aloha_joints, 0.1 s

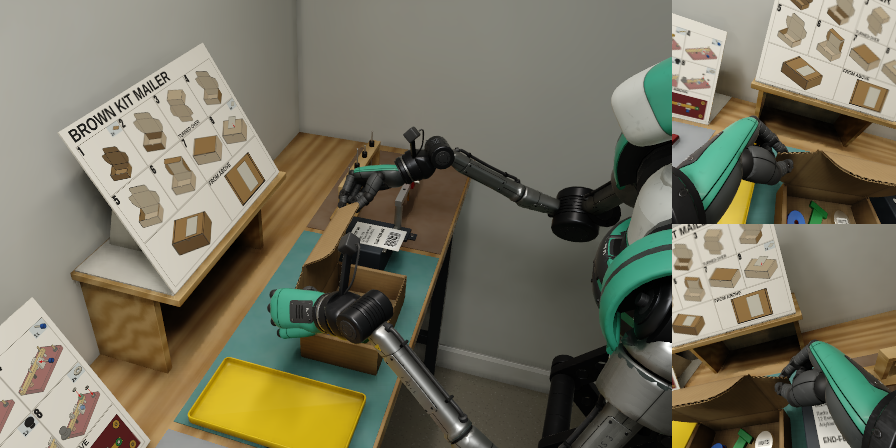R joints 26 28 -13 106 44 -57 56, 587 -131 170, 23 76 -60, 96 -28 1, 0, tips 15 42 124, 16 54 125, 6 43 72, -10 40 64, -21 39 58. L joints 19 23 -8 113 34 -62 62, 571 143 167, 31 -73 -61, -92 -40 1, 0, tips 15 -40 124, 17 -52 125, 6 -44 71, -10 -40 63, -21 -39 57. Torso joints 304. Base. Camera 205 873 871, 31 -77 -56, -93 -38 1
[0.340, 0.409, -0.145, 1.965, 0.590, -1.079, 1.083, 0.00, 0.015, -0.040, 0.124, 0.017, -0.052, 0.125, 0.006, -0.044, 0.071, -0.010, -0.040, 0.063, -0.021, -0.039, 0.057, 0.445, 0.490, -0.232, 1.847, 0.771, -0.996, 0.982, 0.00, 0.015, 0.042, 0.124, 0.016, 0.054, 0.125, 0.006, 0.043, 0.072, -0.010, 0.040, 0.064, -0.021, 0.039, 0.058, 0.304, 0.000, 0.000, 0.000]

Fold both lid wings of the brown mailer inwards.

[0.296, 0.374, -0.139, 2.012, 0.484, -1.072, 1.160, 0.00, 0.019, -0.070, 0.109, 0.022, -0.025, 0.110, 0.006, -0.044, 0.068, -0.010, -0.040, 0.060, -0.020, -0.040, 0.055, 0.397, 0.465, -0.217, 1.904, 0.662, -0.991, 1.075, 0.00, 0.019, 0.071, 0.109, 0.022, 0.026, 0.110, 0.006, 0.043, 0.069, -0.010, 0.040, 0.061, -0.020, 0.040, 0.055, 0.304, 0.000, 0.000, 0.000]
